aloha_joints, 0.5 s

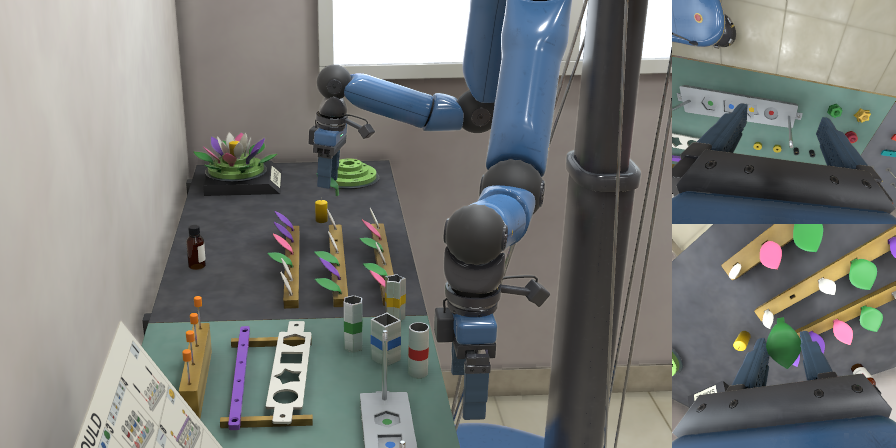R joints 1 -3 112 -1 -105 17, 429 -222 978, 8 -2 -100, 31 95 1, 44. L joints 70 28 80 0 -108 -70, 255 699 1028, 0 0 -100, 0 100 0, 94. Torso joints 831. Base. Camera 446 1746 1729, -2 -92 -40, -100 2 -1
[1.223, 0.481, 1.400, 0.000, -1.881, -1.223, 1.00, 0.010, -0.051, 1.958, -0.017, -1.824, 0.305, 0.46, 0.831, 0.000, 0.000, 0.000]

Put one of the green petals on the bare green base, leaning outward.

[1.223, 0.481, 1.400, 0.000, -1.881, -1.223, 1.00, 0.368, -0.087, 2.012, -0.081, -1.785, 0.522, 0.41, 0.831, 0.000, 0.000, 0.000]
